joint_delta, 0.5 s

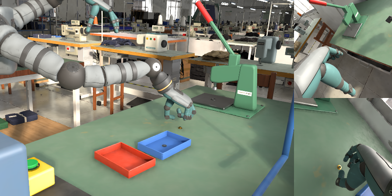R joints 60 28 -42 52 35 -61 35, 647 -275 26, 4 10 -99, 94 -34 0, 15, tips 17 26 106, 17 69 108, 6 44 74, -10 40 66, -21 39 59. L joints 119 34 -82 105 -96 95 -109, 446 69 316, 0 0 -100, -100 0 0, 96, tips 15 12 123, 21 -106 124, 4 -106 125, -13 -107 122, -28 -104 102. Torso joints 678. Camera 202 -1131 380, 34 90 -27, 94 -34 4

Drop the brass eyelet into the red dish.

R499471499420498560474501t500500500m500500500r500500499l499500499
